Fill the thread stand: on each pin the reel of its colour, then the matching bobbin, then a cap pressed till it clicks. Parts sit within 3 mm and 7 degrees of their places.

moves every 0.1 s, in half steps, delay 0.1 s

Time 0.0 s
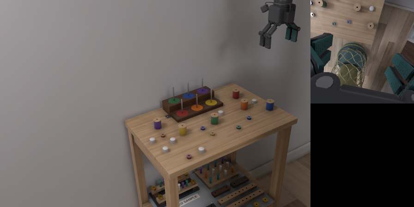C531 R613615537500600500592500540112e711500497

hold
B502500505
B506500519
R497500500 B512500536
R493502501 B517501551
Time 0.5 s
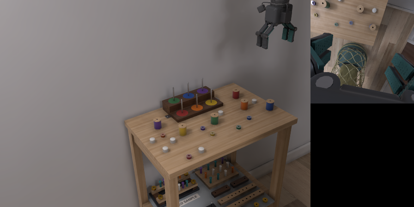C531 R608614536500600500590500543112e708500499

R493502501 B520501560
B520501563
B520501561
R500498497 B518501553
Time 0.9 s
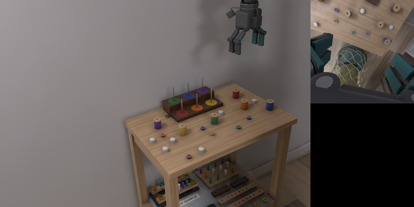C531 R574615528500600500580500560112e679500512

B513501540
R503500500 B507500523
hold
R508496500
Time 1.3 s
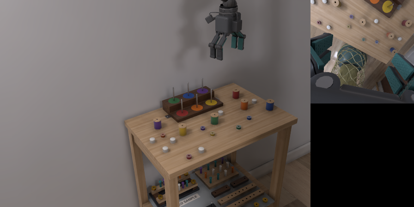C531 R562615523500600500575500566112e668500515

hold
hold
hold
hold
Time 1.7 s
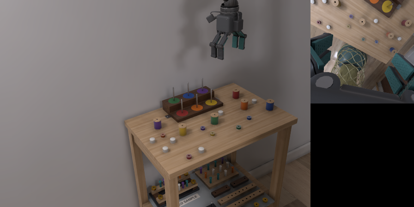C531 R563615523500600500575500566112e668500515

hold
hold
R499500499
hold
R499508501500500500485
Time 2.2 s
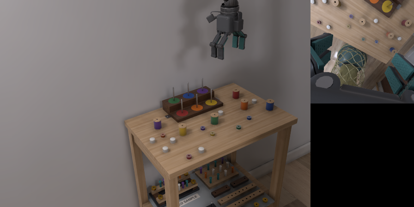C531 R563615523500600500575500566112e668499515

R496522504500502500500
R490550504500506500474
R484580507500510500500
R480600511500510500479e436532516
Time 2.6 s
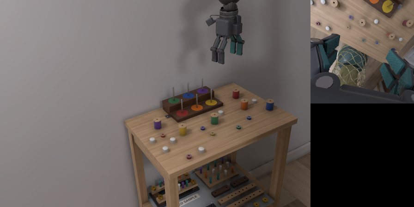C531 R562620524500600500576500565086e665501516

R479606513500510500500e432538520
R479610513500512500479e428540516
R480608511501512501500e425542513
R480608511501512501500e428546513
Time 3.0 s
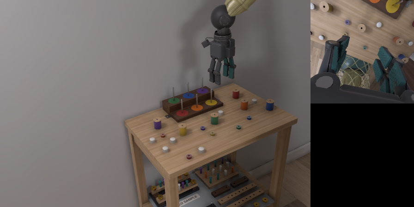C531 R557643526501600500581500558054e650509519

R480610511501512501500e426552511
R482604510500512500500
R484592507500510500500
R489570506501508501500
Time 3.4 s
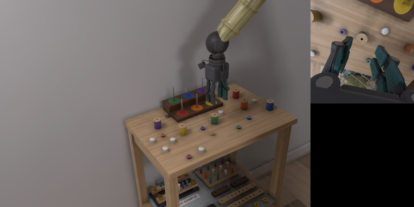C531 R553666529501600500586499551050e634520522

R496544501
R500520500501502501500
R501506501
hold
